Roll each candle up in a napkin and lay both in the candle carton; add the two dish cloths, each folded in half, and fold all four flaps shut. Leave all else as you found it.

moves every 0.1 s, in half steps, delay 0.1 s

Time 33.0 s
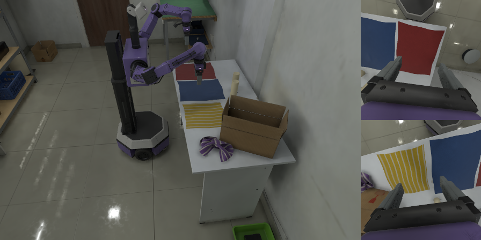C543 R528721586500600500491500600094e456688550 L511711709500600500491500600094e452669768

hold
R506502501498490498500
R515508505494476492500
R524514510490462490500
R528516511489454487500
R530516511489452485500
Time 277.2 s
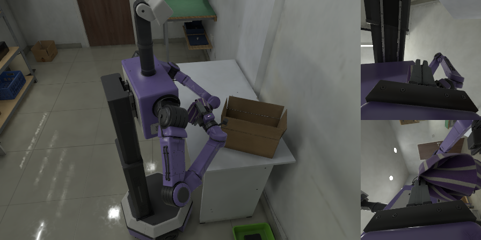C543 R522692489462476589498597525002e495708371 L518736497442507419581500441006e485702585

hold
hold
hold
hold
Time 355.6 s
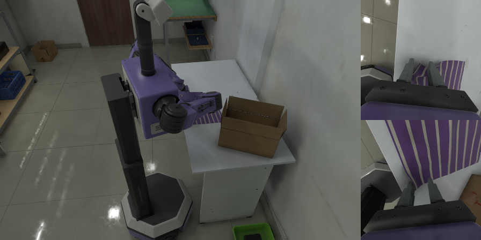C543 R516773539534594498594466508036e538681479 L511772600530589534594466508036e434672611

R479468493e509506490 L479470493
R473446492e512490494 L474448488
R475428494e513474499 L477432483
R488424499500500502500 L490426481498500502500
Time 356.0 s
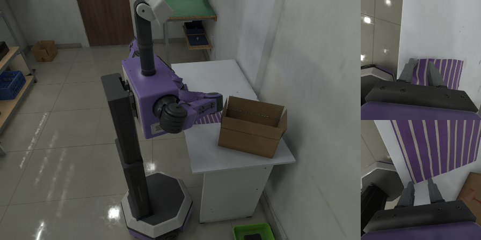C543 R513768539534594498594466508036e539682477 L508767599530589534594466508036e430670610

R499430504501500506500 L503432486494502507500
R518442510499500512500 L520444492489502512500
R539450517500500516500 L541454499484502517500
R560458524500500518500 L561460502481502518500
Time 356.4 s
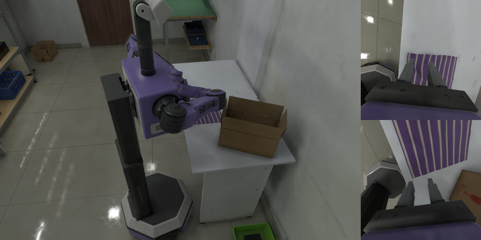C543 R513757539531595498595470508036e542677476 L508756597527591530595469508036e426666609

R574464527501500521500 L577466505479504520500
R578470528501500523500 L582468502479504520500
R578472528503500523500 L582470502477504519500
R574472527503498523500 L577472497477504521500
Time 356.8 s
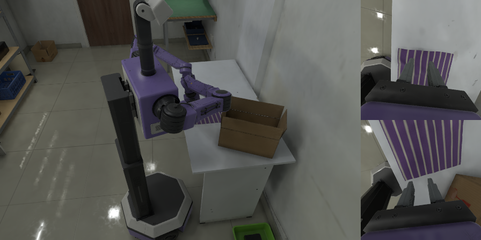C543 R524751543520598499598481508036e547675472 L519751598517597520598481509036e434667611

R570472526503498523500 L573472494477504521500
R570474526501498523500 L573474488477504521500
R570478524501500523500 L575476486477504521500e592512492
R559484522502500519500 L560482487482502516500e578508491
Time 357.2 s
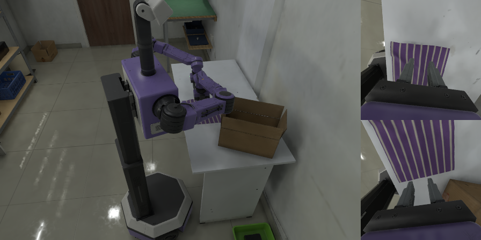C543 R535747548507600499599493509036e550674468 L531747597506600507599493509036e448668612

R536490512 L539488490487502511500e549508493
L517494496495500505500
hold
hold
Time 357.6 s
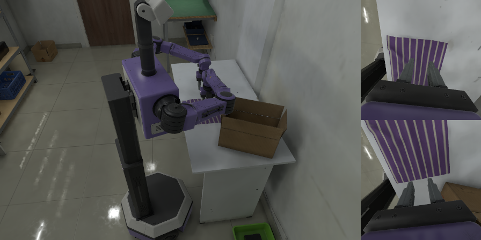C543 R542745550500600500600500509036e551674468 L538745596499600500600501508036e458669611

hold
R500528502500498500512 L492528500500498500512
R498554502500494502500 L482556500500494500500
R493580503500492502500 L475580501500492500500
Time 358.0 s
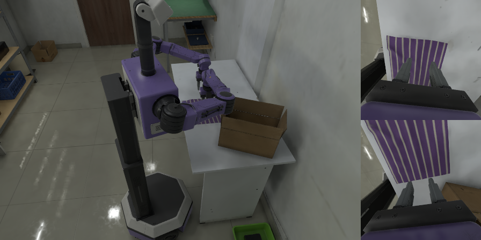C543 R541747550500600500600500509048e550674468 L537747596500600500600500509048e458669611

R495586503500490500500 L475588501500490500500
R496590501500492500500 L482590500500492500500
R498590500500492498500 L488590499500492500500
R498590500 L492590500
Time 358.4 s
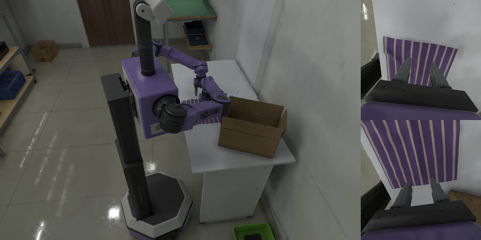C543 R540760550500600500599500514048e547681470 L534760596499600500599501514048e457673610

R500586500 L496586499500496498500
R498572500502498500500 L496572499
R500552500 L498552500
R498534500 L500532500
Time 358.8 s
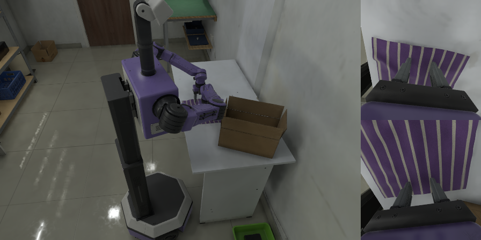C543 R540773550500600500599500516048e542688472 L533773596500600500599500516048e460679609

R500520500 L500520498
R500512498
hold
hold
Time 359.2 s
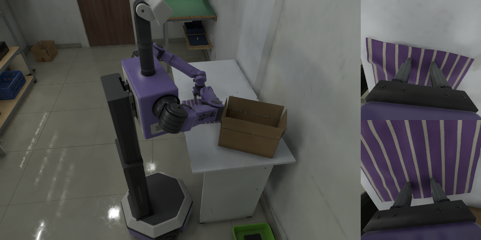C543 R540776550500600501599500516048e540690472 L533776596500600500599500516048e461680608

hold
R502504500498500500497 L500506500500500500497
hold
R500504500500500500497 L500506500500500500497
R500504500500500500500
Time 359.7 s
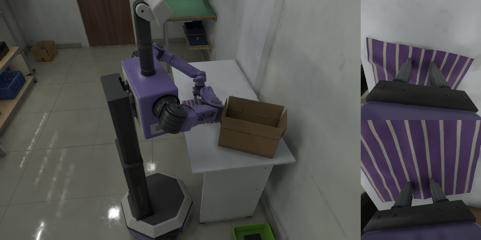C543 R540776550500600500599500516045e540690472 L533776596500600500599500516046e461680608

R500504500500500500497 L500506500500500502497
hold
R502504500500500500497 L500506500500500500497
hold
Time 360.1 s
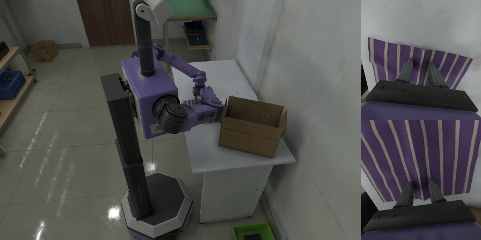C543 R540776550500600500599500516039e540690472 L533776596500600500599500516040e461680608

R502504498500500500497 L500506500500500500497
hold
R502504498500500500497 L500506500500500502497
hold
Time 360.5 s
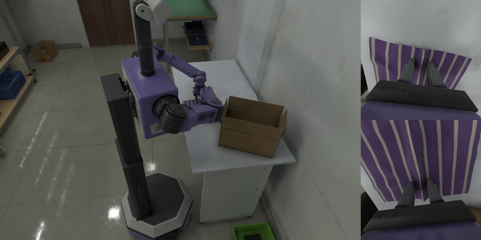C543 R540776550500600501599500516034e540690472 L533776596500600500599500516035e461680608

R502504500500500500497 L500506502500502500497
hold
R502504500498500500497 L498506502500500500497
hold
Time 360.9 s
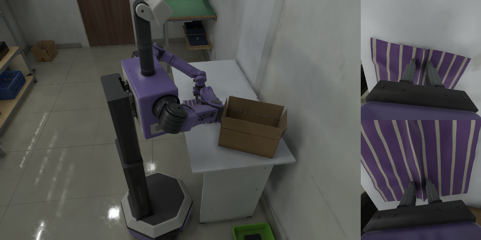C543 R540776550500600501599500516028e540690472 L533776596500600500599500516029e461680608

R502504500500500500497 L498506500500500500497
hold
R500504500500500500497 L500506500500500500497
hold
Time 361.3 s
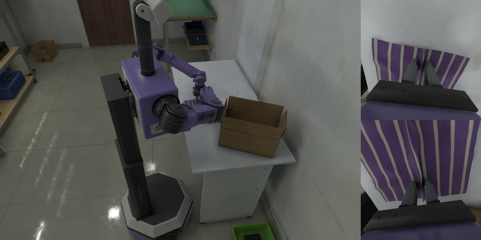C543 R540776550500600500599500516023e540690472 L533776596500600500599500516024e461680608

R500504500500500500497 L500506502500500502497
hold
R502504500500500500497 L500506502500502500497
hold
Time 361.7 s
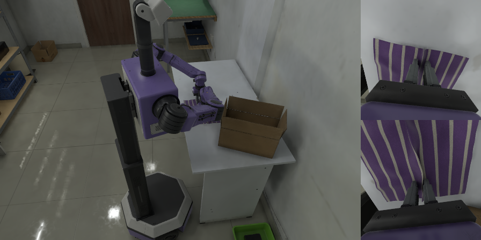C543 R540776550500600501599500517017e540690472 L533776596500600500599500516018e461680608

R502504500500502500497 L500506500500500500497
hold
R502504500500500500497 L500506500500500502497
hold
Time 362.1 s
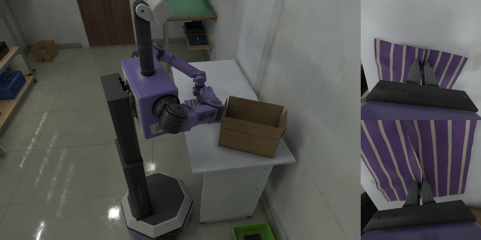C543 R540776550500600501599500516012e540690472 L533776596500600500599500516013e461680608

R502504498498500500497 L500506500500500500497
hold
R500504500500500500497 L498506502500500500497
hold
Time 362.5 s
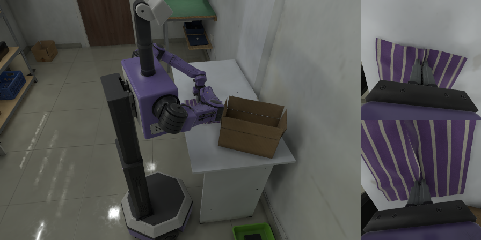C543 R540776550500600500599500516004e540690472 L533776596500600500599500516007e461680608

R500504500
hold
hold
R500464500 L500466500
R500424500 L500424500
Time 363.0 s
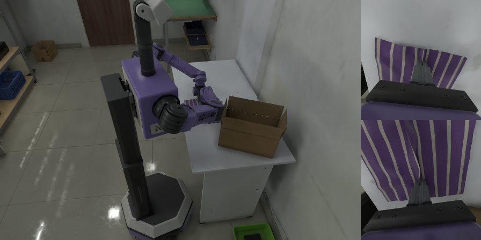C543 R540776550500600501599500516002e540690472 L533776596500600500599500516002e461680608

R502386500 L502386500
R500370498e543438483 L500368500e468454515
R499366496 L498366498
R498366498498500502500 L498366498
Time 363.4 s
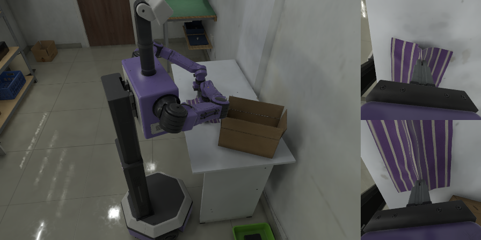C543 R540763550500600501599499516002e546683470 L533763596500600500599500516002e457674610

R500368500 L500368500
R500368500 L500368500
R500368500 L500366500
R498366500 L500366498
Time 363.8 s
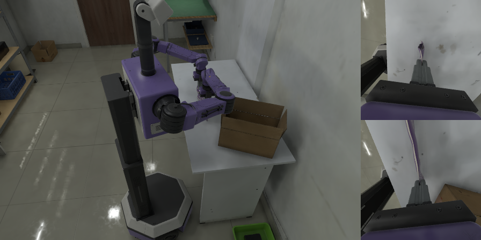C543 R541742550500600500599500516002e551673468 L533742596500600500599500516002e453668612

R498366498 L500366498
R500366500 L500366498
R500368500 L500366500
R500368500 L500364500
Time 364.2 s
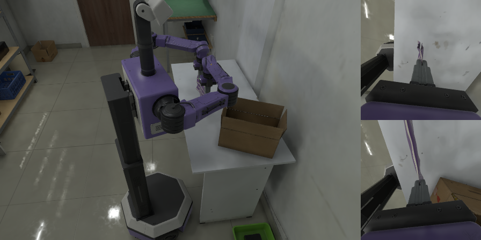C543 R540721550500600500599500516002e553661467 L533722596500600500599500516002e451661612

R498368500 L500364500
R500366498 L500364498e513466497
R503364497 L503364495e520460494
R509368490 L509368490
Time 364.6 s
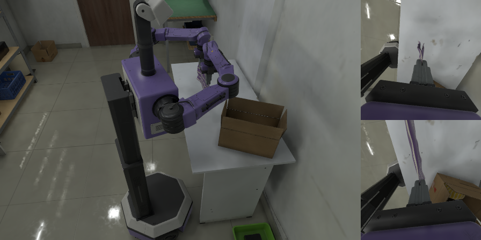C543 R540701550500600500599500516002e552649467 L533700596500600500599500516002e451655612

R524390477500494500500 L520390476500496500500
R544420461500488500500 L530418458500492502500
R571454440500478500500 L539454429500484502500
R591478422500472500500 L544478407502480500500
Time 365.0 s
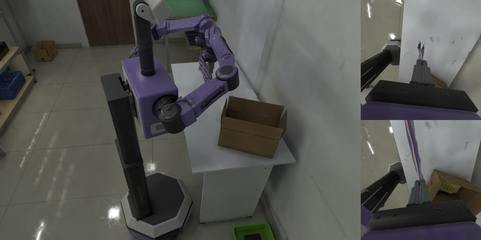C543 R543682548500600500598500519002e550638464 L535682593500600500599500517002e456649611

R604494413500466500500 L545494391502476500500
R605498409500464500500 L546498387500476500500
R602500410500462500500 L547500385500474500500
R600498412498462500500 L547500385498474500500
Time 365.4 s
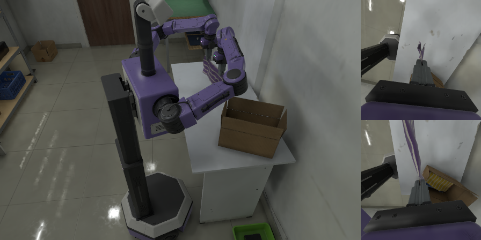C543 R558680535500600501594500534002e556636452 L542679578499600501596500528002e467646608

R601500414498462500500e521502427 L547500384500474500500
R601500414498460500500 L550500380498474498500e591510453
R601500416500460500500 L550500378500474498500
R599500416500460500500 L551500376498474498500
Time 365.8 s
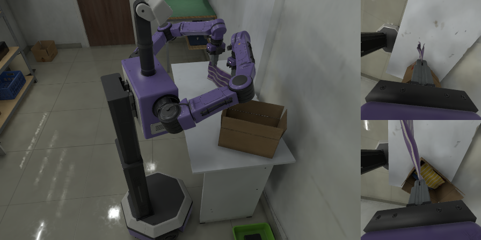C543 R574679522500600501585500553002e560636440 L550679560499600501591500542002e481646601

R598500420500462500500 L550500378500474500500
R596498421498462500500 L552500379498474500500
R593498425498462500500 L552500379498474500500
R591498426498462500500 L554500379498474498500
